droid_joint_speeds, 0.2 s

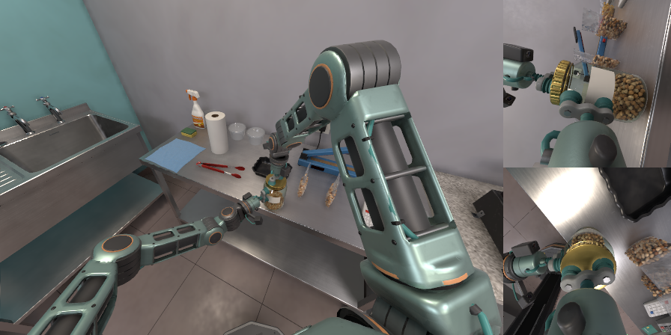R joints 135 1 -6 98 -5 -36 154, 568 -281 147, 1 0 -100, 41 -91 0, 0. L joints 67 2 71 74 -26 3 -17, 555 -243 94, 35 -94 -1, 0 1 -100, 0. Torso joints 717. Camera 129 -27 665, 70 -24 -67, -32 -95 0

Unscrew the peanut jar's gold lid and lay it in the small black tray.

[-0.11, 0.02, 0.00, -0.05, -0.01, 0.05, -0.06, 1.00, -0.02, -0.15, 0.03, -0.25, 0.04, -0.08, 0.07, 1.00, 0.000]
